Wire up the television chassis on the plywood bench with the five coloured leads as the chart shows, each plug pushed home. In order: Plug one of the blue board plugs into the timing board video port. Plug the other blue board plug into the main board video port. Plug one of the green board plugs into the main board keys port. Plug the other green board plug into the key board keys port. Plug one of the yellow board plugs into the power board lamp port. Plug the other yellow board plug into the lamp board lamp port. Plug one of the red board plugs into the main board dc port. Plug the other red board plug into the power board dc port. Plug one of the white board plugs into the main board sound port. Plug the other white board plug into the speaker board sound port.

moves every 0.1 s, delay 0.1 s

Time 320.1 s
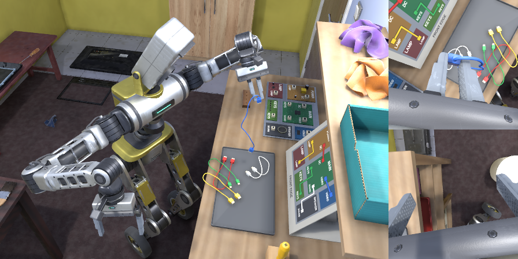C544 R445726375508595470400509501110e379705412 L558698499527581448404521482016e560695584

L498505561494478512500
L498505562495478512500
L498504563495479511500
L498504562495479510500
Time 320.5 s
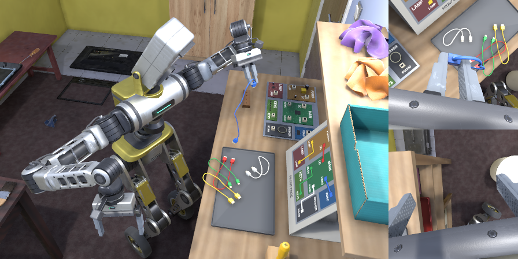C544 R445726375508595470400509501110e379705412 L557700526530581449413501450016e551707603

L500506555496482509500
L503507548497484507500
L508509544498485506500e467517524
L520517541498483507500e452512530
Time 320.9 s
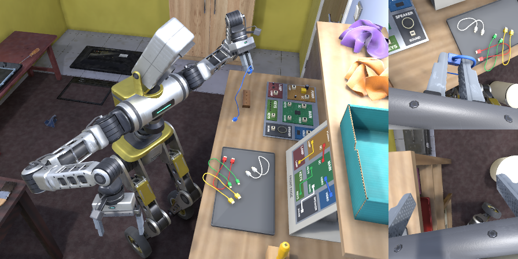C544 R445726375508595470400509501110e379705412 L556702550533581451431486429016e540719614

L533525535498481507500e445503529
L545531518498481505500e456490520
L551534500500482503500e483484507
L553534487502482501500
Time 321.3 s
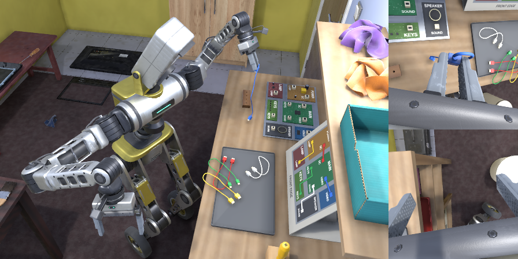C544 R445726376508595470400509501110e379705412 L569712564537583458454477414016e519720625

L553533481503483500500
L552533478504485499500
L552533477506487498500
L552533477508492496500
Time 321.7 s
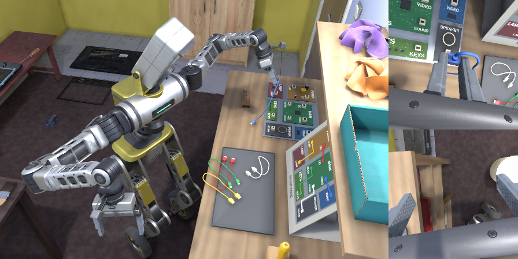C544 R445726375508595470400509501110e379705412 L592727558544585472478480404016e527714622

L551534477509497494500
L550535477509499492500
L548538477507500490500
L544542478504502490500
